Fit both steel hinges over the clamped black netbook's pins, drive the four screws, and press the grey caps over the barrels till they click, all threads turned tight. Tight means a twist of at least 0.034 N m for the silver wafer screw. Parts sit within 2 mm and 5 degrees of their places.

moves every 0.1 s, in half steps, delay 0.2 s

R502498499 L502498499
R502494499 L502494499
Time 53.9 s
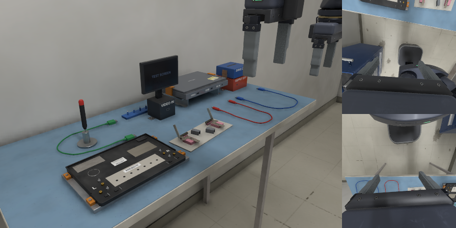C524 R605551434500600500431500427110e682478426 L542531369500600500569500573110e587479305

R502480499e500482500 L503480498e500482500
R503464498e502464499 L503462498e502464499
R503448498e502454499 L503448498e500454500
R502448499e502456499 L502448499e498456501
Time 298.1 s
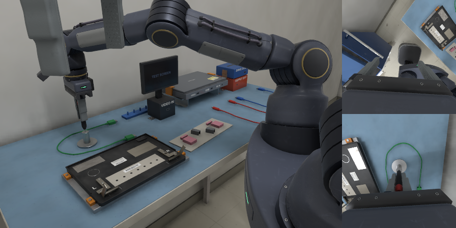C524 R429586439500600499441500580015e499513407 L480513316500600500521500598110e551461285

hold
hold
hold
hold
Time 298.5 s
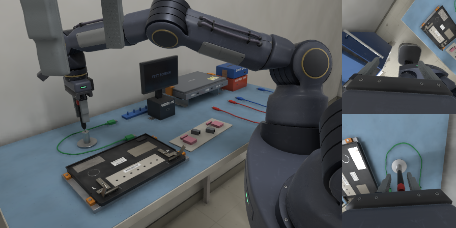C524 R429586439500600500441500580045e499513407 L480513316500600500521500598110e551461285

R503486501
R503468501501500502484
R502432499
R504408500500500500500
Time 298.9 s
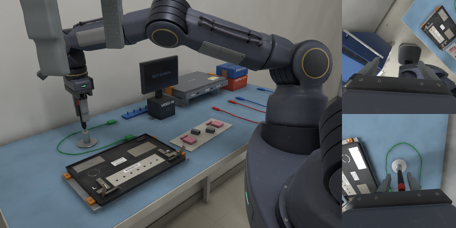C524 R429584440500600500441500580045e499512407 L480513316500600500521500598110e551461285

R515410503500504500500
R533434504500510500500
R562468508499522498500e529450463
R592490512499534498500e540440445
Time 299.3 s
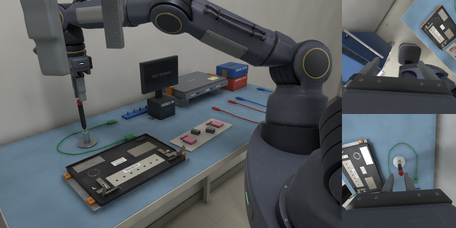C524 R431568440499600500442500582029e502505408 L480513316500600500521500598110e551461285

R618504513500544500500e550434439
R636506517500550500500e559434443
R646506518500554500500
R649508519501556497500
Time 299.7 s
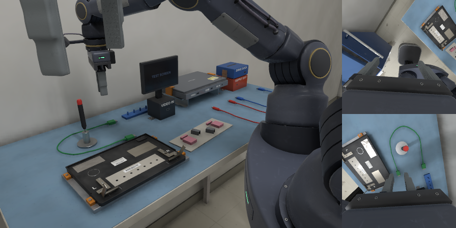C524 R451566442499600500465500594029e511492398 L480513316500600500521500598110e551461285

R649508519501554497500
R647508519501554497500e549466469
R649508519500556500500e546472471
R646508518500556500500
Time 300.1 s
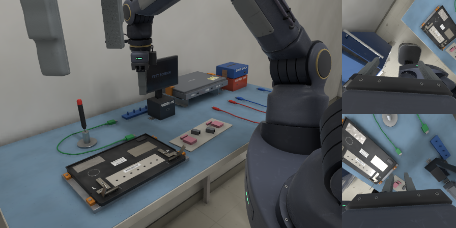C524 R481568446499600500504500600029e524480389 L480513316500600500521500598110e551461285

R634510518501550497500
R615516515501542497500
R580544512501530497500
R549580509502518499500
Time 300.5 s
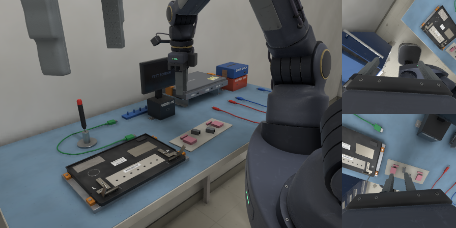C524 R510570449499600500540501592029e533474385 L480513316500600500521500598110e551461285

R522606506502508499500
R508614502
R504590500
R504552500
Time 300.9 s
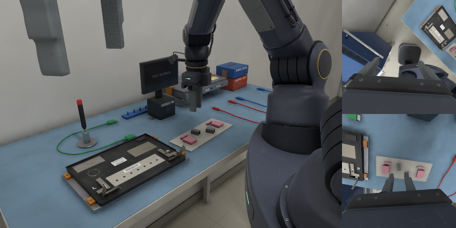C524 R519588451500600500551500586029e528476391 L480513316500600500521500598110e551461285

R503522501
hold
hold
hold
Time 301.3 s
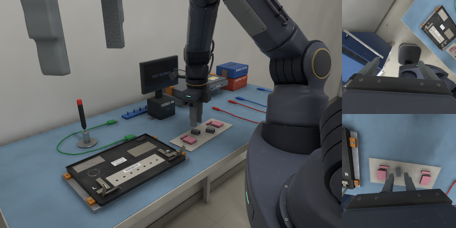C524 R519598451500600500551500586029e521480399 L480513316500600500521500598110e551461285

hold
hold
R500500500
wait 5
R502504499
R502510499500502500500
R502516499
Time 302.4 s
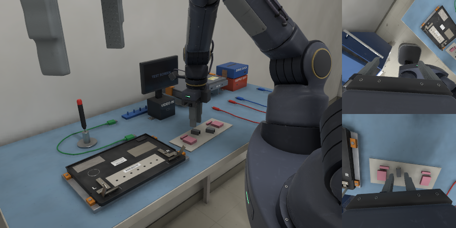C524 R519598451500600500551500586029e520481399 L480513316500600500521500598110e551461285

R502520499500502500500
R502520499
R502516499
R503510501e490510503
